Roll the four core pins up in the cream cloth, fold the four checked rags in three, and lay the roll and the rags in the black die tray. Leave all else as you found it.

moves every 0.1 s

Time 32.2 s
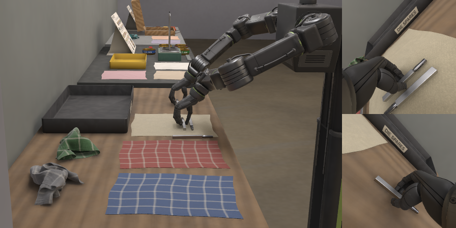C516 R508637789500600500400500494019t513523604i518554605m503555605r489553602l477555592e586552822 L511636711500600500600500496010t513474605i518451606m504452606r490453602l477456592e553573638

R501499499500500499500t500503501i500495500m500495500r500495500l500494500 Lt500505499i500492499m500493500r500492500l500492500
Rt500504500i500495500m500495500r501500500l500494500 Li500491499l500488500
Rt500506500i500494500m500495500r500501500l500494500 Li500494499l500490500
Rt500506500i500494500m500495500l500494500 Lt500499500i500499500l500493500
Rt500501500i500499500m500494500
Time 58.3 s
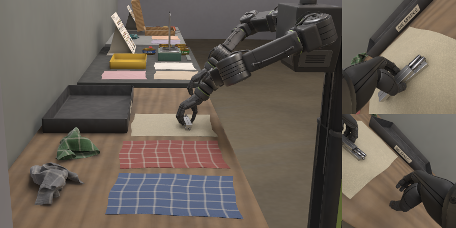C516 R530622769500600500400500496034t513516604i518563606m503563605r490563603l477565592e595547826 L516636711500600500600500502019t513474603i517443605m504442605r490442602l477445592e551569639

Ll500501500
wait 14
Lm500504499
hold
hold
L501500499501500501500t500487496i500508498
Lt500494498i500504499m500502499
Lt500501500i500499500m500499500r500499500l500499500
hold
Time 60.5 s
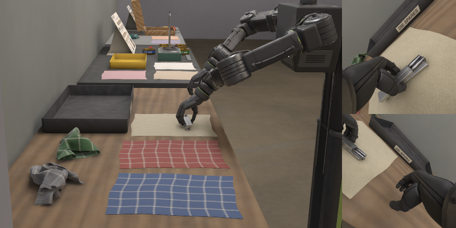C516 R530622769500600500400500496034t513516604i518563606m503563605r490563603l477565592e595547826 L516636711499600501600501502022t513476604i517442605m503442605r490441602l477445592e551570639

Lt500501500i500498500m500498500r500498500l500498500
Lt500501500i500498500m500497500r500497500l500497500
L501499500t500503500i500496500m500496500r500495500l500495500
Lt500509500i500494500m500495500r500494500l500489500
Lt500509501r500496500l500491500
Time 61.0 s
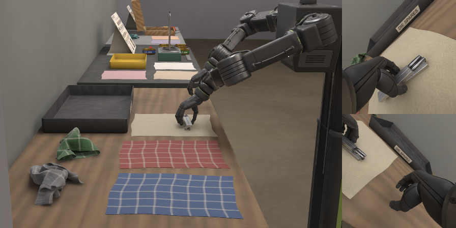C516 R530622769500600500400500496034t513516604i518563606m503563605r490563603l477565592e595547826 L516636711500600501600500502033t513482604i517437605m503436605r490435602l477436592e551570639

hold
hold
hold
R502500494 L501492499
R503500489 L501485499e495489499
R504501483500500501500 L501479498e492481499
